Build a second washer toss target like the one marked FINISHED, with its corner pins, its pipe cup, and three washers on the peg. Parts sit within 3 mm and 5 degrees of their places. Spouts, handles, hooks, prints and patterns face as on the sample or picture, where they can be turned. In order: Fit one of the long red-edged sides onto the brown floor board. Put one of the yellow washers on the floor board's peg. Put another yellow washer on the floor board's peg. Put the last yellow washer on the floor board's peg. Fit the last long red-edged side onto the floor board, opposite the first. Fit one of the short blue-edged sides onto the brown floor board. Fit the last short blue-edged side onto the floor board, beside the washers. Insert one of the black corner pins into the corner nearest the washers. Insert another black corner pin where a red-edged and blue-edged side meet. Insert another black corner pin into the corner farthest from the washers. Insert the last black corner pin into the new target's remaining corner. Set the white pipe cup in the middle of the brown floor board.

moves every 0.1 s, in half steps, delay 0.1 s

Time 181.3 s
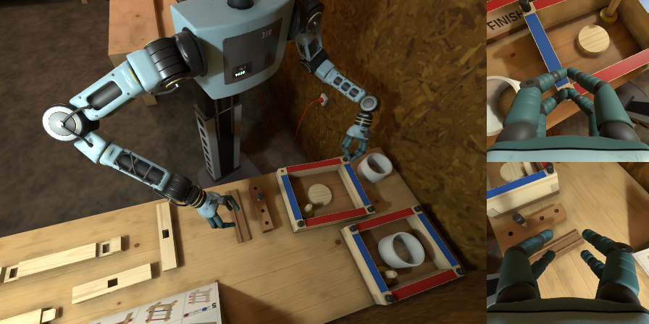C560 R495691308569571484477501403041t518471631i519528631m481529631r481471632e397612342 L618697375483575437403498524000t519505631i519492631m481493630r481506631e579650468

Lr500497498
hold
hold
hold
R511500510500496500500t500501500i500498500m500498500r500502500 L499492502
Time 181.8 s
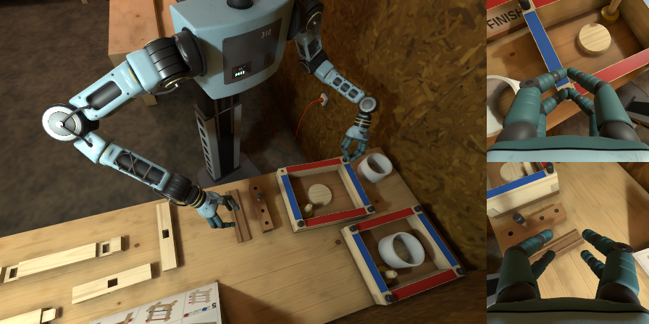C560 R495691308569571484477501403041t518471631i519528631m481529631r481471632e397612342 L619698375483575436403498523000t519505631i519492631m481494630r481506630e579650468

R525500520501488503500t500509498i500487497m500487497r500513497 L499474502t500498499m500502499r500497499
R544502538500478504500t500504500i500496500m500496500r500504500 L499460502t500505500i500497499m500496500r500503500
R562502553500470504500t500510497i500486496m500486496r500514496 L499454502t500517500i500486500m500485501r500515501
R579504568500460504500t500499501i500503501m500502501r500498501 L497466501t500521500i500479500m500479501r500522501
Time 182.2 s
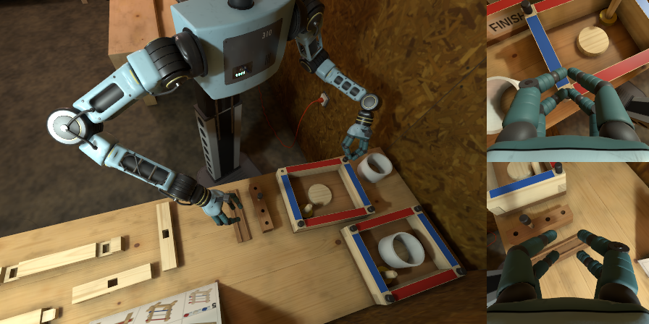C560 R501691313569572491487501401026t518478630i519520630m481521630r481479630e400617341 L619693375483576437403498523006t519511631i519489631m481489630r481510631e579649469

R592502579500454504500 Lt500519500i500481501m500482501
R598502581500452504500 L499492502t500510500
R595502578500452504500 Li500495500
R580502566499458504500 Li500499500
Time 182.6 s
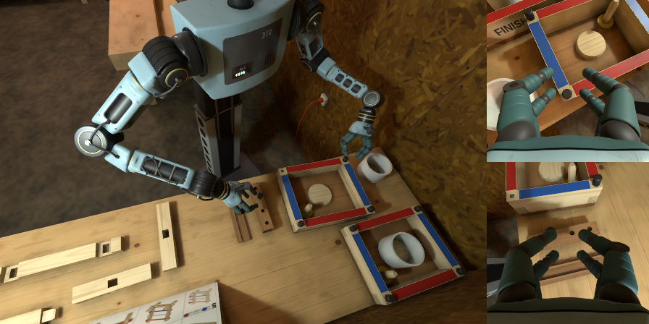C560 R517692326566574509513501401031t518476631i519523631m481523631r481477631e409631341 L618690375483576437403498523042t519529631i519471631m481472631r481528631e580648469

R563500553499468504500m500501500r500499500
R538500535499480502500
R520500520 Lt500499500
R507500511500494500500 Li500501500m500501500r500499500
